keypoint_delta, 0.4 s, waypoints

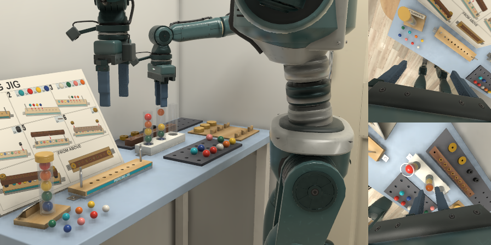R -71 284 1495, 0 100 0, -45 0 89, 27. L -150 181 1029, 0 100 0, 20 0 98, 110. Base. Camera 431, 0 23 97, 100 0 0

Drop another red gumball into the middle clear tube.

R501495499502500496496500506 B500500500
